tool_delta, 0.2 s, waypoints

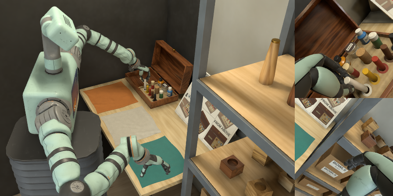R 33 1016 895, 0 100 0, 97 0 23, 81, tips 13 -10 103, 18 89 104, 3 90 105. L -10 1118 1726, 3 100 -3, -96 2 -29, 5, tips 12 -29 105, 18 -50 105, 3 -43 104. Base. Camera 1218, 0 59 81, 100 0 0

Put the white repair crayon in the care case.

R500500500500500500500t500500500i500500500m500500500 L500500503500500500495t502495499i500506498m500500500 B500500500
